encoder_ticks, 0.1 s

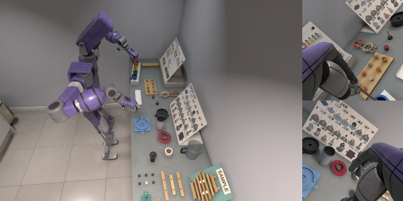R joints 92 111 -69 134 -93 66 -154, 292 -391 1192, 0 1 -100, 100 0 0, 56, tips 15 11 124, 24 82 125, 6 82 126, -10 40 66. L joints 87 96 -85 137 73 -45 22, 338 274 1106, 8 -4 -100, -90 43 -9, 0, tips 15 -36 125, 16 -54 126, 7 -43 72, -10 -41 64. Torso joints 540. Base. Camera 310 -1147 2070, 10 69 -72, 99 -10 4
3094,3316,1260,3567,995,2800,291,56,15,11,124,24,82,125,6,82,126,-10,40,66,3036,3142,1080,3606,2874,1530,2293,0,15,-36,125,16,-54,126,7,-43,72,-10,-41,64,540,0,0,2048

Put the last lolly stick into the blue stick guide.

3094,3316,1260,3567,995,2800,291,56,15,11,124,24,82,125,6,82,126,-10,40,65,3021,3142,1066,3601,2855,1555,2298,0,15,-38,124,17,-51,126,7,-43,72,-10,-41,64,540,0,0,2048
